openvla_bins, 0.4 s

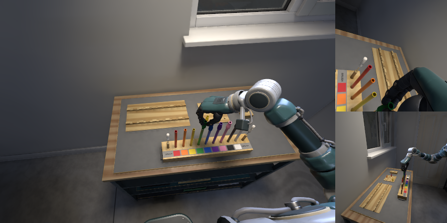R 145 41 570, -4 60 80, -86 -42 28, 4, tips 15 37 124, 23 54 125, 6 57 125, -10 43 56, -22 41 51. Base. Head -10 52. Camera 716, 0 -61 -79

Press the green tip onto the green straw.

129 137 131 161 117 136 0 128 128 128 128 128 128 128 128 128 128 128 128 128 128 128 128 128 128 128 128
